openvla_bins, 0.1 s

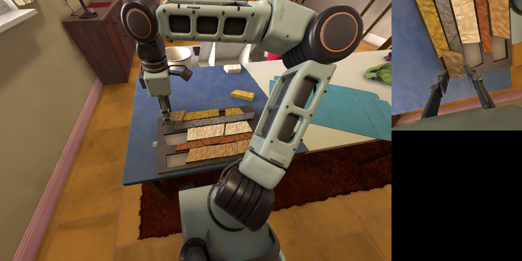R -104 -61 489, 0 58 81, 15 81 -57, 46. Base. Camera 1252, 0 -59 -81

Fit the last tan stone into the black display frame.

131 146 115 128 128 128 63 128 128 128
